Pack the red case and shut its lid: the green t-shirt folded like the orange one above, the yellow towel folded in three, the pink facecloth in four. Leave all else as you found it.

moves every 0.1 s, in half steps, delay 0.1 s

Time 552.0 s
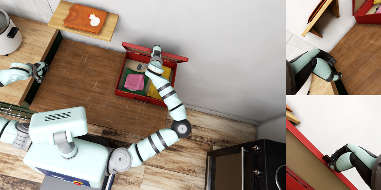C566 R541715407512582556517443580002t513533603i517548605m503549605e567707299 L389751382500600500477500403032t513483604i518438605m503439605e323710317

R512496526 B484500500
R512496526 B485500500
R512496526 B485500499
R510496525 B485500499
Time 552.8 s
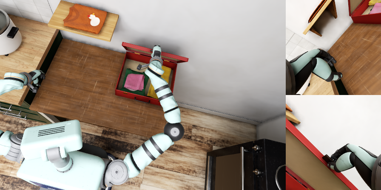C566 R541715407512582556517443580002t514533603i517548605m503549605e559708295 L386751370500600500477500403032t513483604i518438605m503439605e320710304

R510496514 B491500500
R509496513 B492500500
R506496509 B494500500
R507496504 B495500500
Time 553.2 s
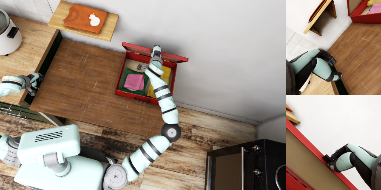C566 R541715407512582556517443580002t514533603i517548605m503549605e555708294 L385751366500600500477500403032t513483604i518438605m503439605e318710300

R506496502
R506496499 B498500500
R506496499
hold
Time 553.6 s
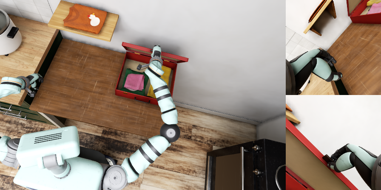C566 R541715407512582556517443580002t514533603i517548605m503549605e554708294 L385751365500600500477500403032t513483604i518438605m503439605e318710299

hold
R502500494
R497506482506500499500
R496514469508500498500
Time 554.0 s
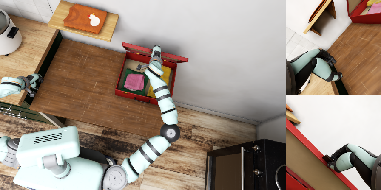C566 R541716406513581557517441579002t513533603i517548605m503549605e555709292 L385751365500600500477500403032t513483604i518438605m503439605e318710299

R495518463510498499500
R493520462510498499500
R494520465508500498500
R494520465508500498500
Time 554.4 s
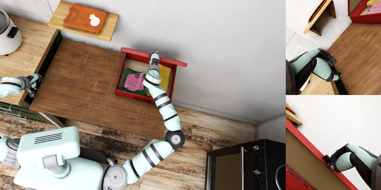C566 R539720399513576563516436575002t513533603i517548605m503549605e561712286 L385751365500600500477500403032t513483604i518438605m503439605e318710299

R494522465508500498500
R495522466508500498500
R494522468508500498500
R494524468508500498500
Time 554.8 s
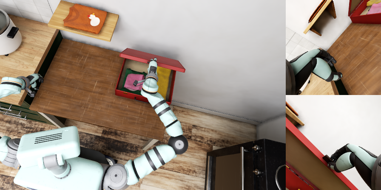C566 R538725393515572567515431571002t513533603i517548605m503549605e564715282 L385751365500600500477500403032t513483604i518438605m503439605e318710299

R494524468508500498500
R495524471507500500500
R495526471507500500500
R495526471508500498500
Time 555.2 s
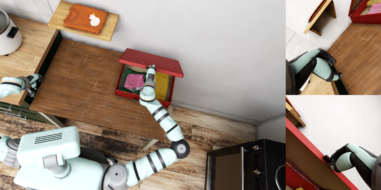C566 R537732386515567572514426566002t513533603i517548605m503549605e568721276 L385751365500600500477500403032t513483604i518438605m503439605e318710299

R495526471508500498500e509514486
R494528472508498498500e507510485
R496528473508498498500e509520486
R496526473507500500500e508522488
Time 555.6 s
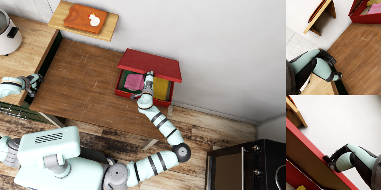C566 R536738382516562576513422561003t513533603i517548605m503549605e570723273 L385750365500600500477500403032t513483604i518438605m503439605e318710299

R496532473506500499500e505522492
R495528478507500497500
R494532475507500497500
R496532476507500500500
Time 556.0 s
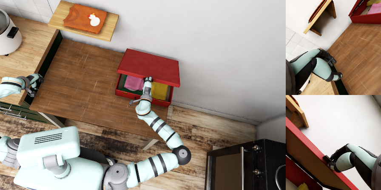C566 R534746376517558580511418556003t513533603i517548605m503549605e571729270 L385751365500600500477500403032t513483604i518438605m503439605e318710299

R497530479507500500500
R497530479508500498500
R496532481508500498500
R497530482506500499500
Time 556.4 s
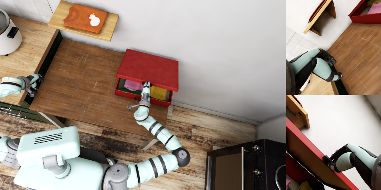C566 R534753373517553583511415552003t513533603i517548605m503549605e572733269 L385751365500600500477500403032t513483604i518438605m503439605e318710299

R499516487503500499500
hold
hold
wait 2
R498506492503500499500t499510497i500495499m500498499e500500504
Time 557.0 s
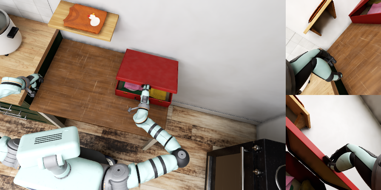C566 R534756371517551584511414550003t513533603i517548605m503549605e572736268 L385751365500600500477500403032t513483604i518438605m503439605e318710299

R497516486506502499500e501510503
R495520485
R495520485503500499500
R495520485506500499500
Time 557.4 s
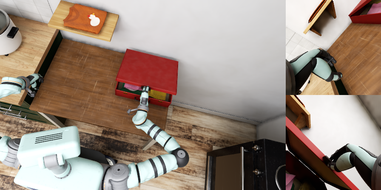C566 R533760370519549585511413548003t512533604i518548605m503549605e572738269 L385751365500600500477500403032t513483604i518438605m503439605e318710299

R496522488
R496522488503500499500
R496522488503498499500t501510496
R498522489504498498500
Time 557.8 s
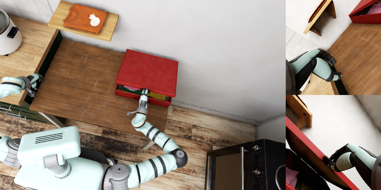C566 R533766368519546587510411545003t512533604i518548605m503549605e572744268 L385751365500600500477500403032t513483604i518438605m503439605e318710299

R498520489504500498500
R496522491503500499500
R496522491504500500500
R496522491e495516504
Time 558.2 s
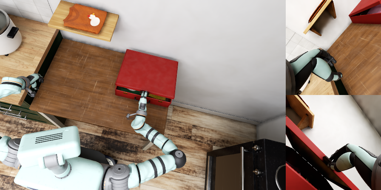C566 R532771367519544588509410543003t512533604i518548605m503549605e571747268 L385751365500600500477500403032t513483604i518438605m503439605e318710299

R496522491503500499500e494514506
R496522491504500498500
R496520491
R497510493
